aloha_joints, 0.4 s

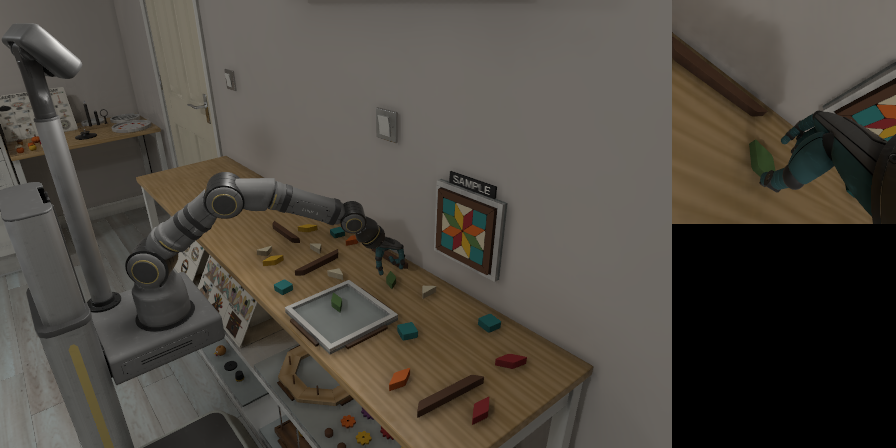R joints 36 44 11 71 4 28 -18, 611 -258 47, 3 -2 -100, 97 -25 4, 31, tips 12 9 105, 12 68 105, 5 37 62. Torso joints 440. Base. Camera -150 -1150 764, 49 75 -44, 82 -57 -5
[0.622, 0.767, 0.193, 1.236, 0.066, 0.487, -0.322, 0.38, 0.012, 0.009, 0.105, 0.012, 0.068, 0.105, 0.005, 0.037, 0.062, 0.440, 0.000, 0.000, 0.000]

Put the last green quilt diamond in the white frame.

[0.631, 0.793, 0.200, 1.254, 0.068, 0.444, -0.337, 0.29, 0.012, 0.013, 0.105, 0.012, 0.063, 0.105, 0.005, 0.037, 0.062, 0.440, 0.000, 0.000, 0.000]
